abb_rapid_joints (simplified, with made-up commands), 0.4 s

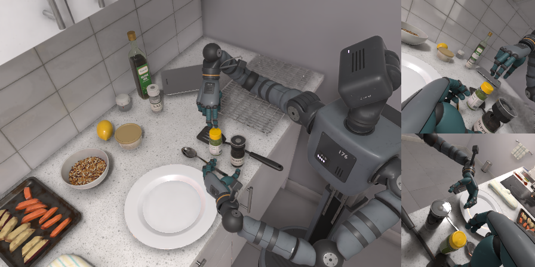R joints -2 75 50 104 110 -112 -24, 290 -375 173, -8 1 -100, 71 71 -5, 71, tips 15 4 124, 24 89 126, 6 89 125, -10 40 66, -21 40 59. L joints 63 3 -64 68 123 -58 8, 362 -210 107, -80 -51 -33, -53 85 -3, 70, tips 15 -4 124, 21 -89 125, 4 -89 125, -13 -90 122, -28 -91 109. Torso joints 841. Camera 705 294 947, -31 -60 -74, -85 52 -6
T_ROB_R: MoveAbsJ [-2.0,75.1,50.4,104.5,109.5,-112.2,-23.6], v10, fine, tool0;
T_ROB_R: g_MoveTo 70.5;
T_ROB_R: Set_thumb [15.3,3.7,124.5];
T_ROB_R: Set_index [23.6,89.1,125.7];
T_ROB_R: Set_middle [6.0,89.4,125.4];
T_ROB_R: Set_ring [-9.6,39.9,65.8];
T_ROB_R: Set_little [-21.1,39.5,59.0];
T_ROB_L: MoveAbsJ [63.3,3.3,-64.2,68.1,122.6,-58.0,7.7], v10, fine, tool0;
T_ROB_L: g_MoveTo 70.0;
T_ROB_L: Set_thumb [14.7,-3.9,124.5];
T_ROB_L: Set_index [21.3,-88.9,125.0];
T_ROB_L: Set_middle [4.2,-88.9,125.2];
T_ROB_L: Set_ring [-12.8,-89.5,121.9];
T_ROB_L: Set_little [-27.8,-91.2,108.5];
Set_torso [840.6];

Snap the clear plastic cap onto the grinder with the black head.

T_ROB_R: MoveAbsJ [-15.4,68.4,62.5,100.7,96.2,-108.7,-27.8], v200, fine, tool0;
T_ROB_R: g_MoveTo 70.7;
T_ROB_R: Set_thumb [15.4,3.8,124.5];
T_ROB_R: Set_index [23.6,89.3,125.7];
T_ROB_R: Set_ring [-9.7,40.3,66.0];
T_ROB_R: Set_little [-21.7,39.5,58.3];
T_ROB_L: MoveAbsJ [63.8,3.4,-63.7,67.3,123.1,-59.0,7.4], v20, fine, tool0;
T_ROB_L: g_MoveTo 70.3;
T_ROB_L: Set_thumb [14.8,-4.0,124.5];
T_ROB_L: Set_index [21.2,-89.0,125.0];
T_ROB_L: Set_middle [4.3,-89.1,125.3];
T_ROB_L: Set_ring [-12.8,-89.1,121.9];
T_ROB_L: Set_little [-27.7,-91.2,108.6];
